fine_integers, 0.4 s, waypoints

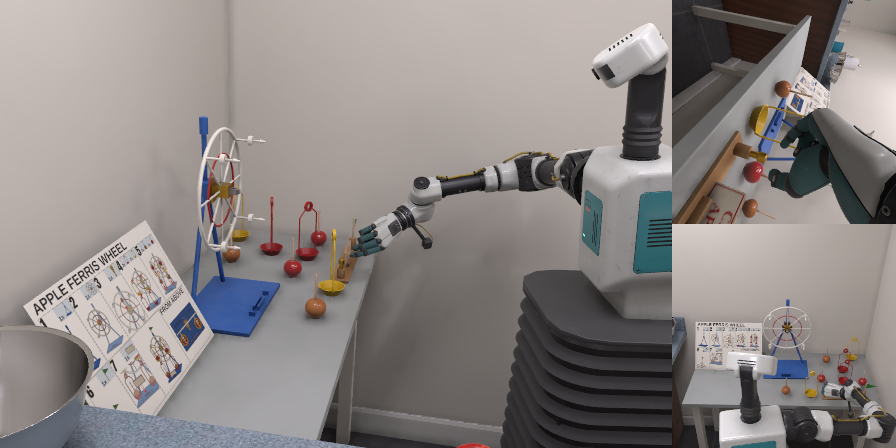R 519 -462 90, 86 -14 -50, 17 99 0, 19, tips 15 23 124, 15 71 126, 6 43 74, -10 40 66, -21 39 60. Base. Camera 604 1148 738, -2 -94 -34, -100 0 4
51875,-46230,8952,1763,20847,-996,1911,1481,2296,12415,1508,7088,12553,632,4326,7430,-988,4020,6618,-2140,3911,5973,0,0,0

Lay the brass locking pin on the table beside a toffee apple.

55476,-46425,5731,1698,20909,-930,1951,1449,2235,12463,1484,7115,12553,623,4325,7439,-995,4008,6565,-2113,3914,5983,1,-2,1
